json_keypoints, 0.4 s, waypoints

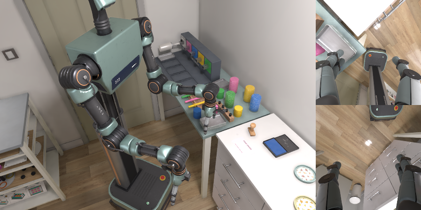R 508 -247 988, 0 0 -100, 0 100 0, 126, tips 0 -75 146, 12 74 147, -12 74 147. L 486 185 982, 0 0 -100, 7 -100 0, 114, tips 0 67 146, 12 -65 147, -12 -65 147. Base. Camera 770 -714 1976, -42 62 -66, 87 49 -10
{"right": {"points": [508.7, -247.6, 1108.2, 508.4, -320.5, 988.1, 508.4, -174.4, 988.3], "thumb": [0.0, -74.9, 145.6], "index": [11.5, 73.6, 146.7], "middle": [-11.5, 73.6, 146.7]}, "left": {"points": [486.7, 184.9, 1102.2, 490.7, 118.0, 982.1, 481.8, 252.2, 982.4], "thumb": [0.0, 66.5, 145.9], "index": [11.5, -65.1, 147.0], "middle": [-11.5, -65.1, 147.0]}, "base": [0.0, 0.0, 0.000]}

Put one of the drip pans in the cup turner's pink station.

{"right": {"points": [508.2, -247.4, 1108.4, 508.0, -320.5, 988.4, 508.0, -174.4, 988.5]}, "left": {"points": [479.8, 241.5, 1074.3, 498.5, 190.5, 954.1, 460.2, 293.2, 954.6], "thumb": [0.0, 56.7, 147.8], "index": [11.5, -54.2, 147.5], "middle": [-11.5, -54.2, 147.5]}, "base": [0.0, -0.1, 0.000]}
